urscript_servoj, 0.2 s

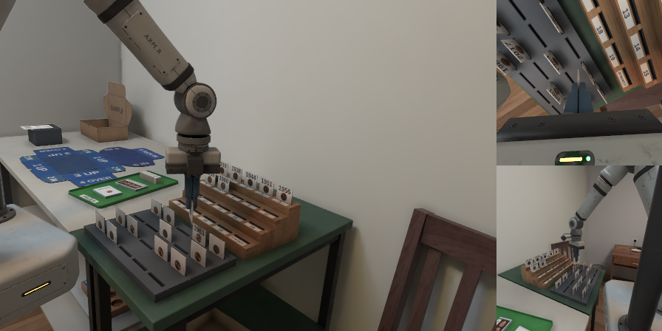R joints -63 20 117 0 44 -76, 269 399 939, 0 -1 -100, 66 75 -1, 1. Torso joints 472. Base. Camera 733 -135 1238, -50 82 -28, 84 54 8
servoj([-1.0913, 0.3474, 2.0404, -0.0077, 0.7619, -1.3250])
rq_move(253)
set_torso([0.472])
set_base([0.000, 0.000, 0.0000])

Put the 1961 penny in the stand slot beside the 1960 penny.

servoj([-1.1254, 0.3999, 1.9378, -0.0059, 0.8098, -0.8027])
rq_move(247)
set_base([0.000, 0.000, 0.0006])
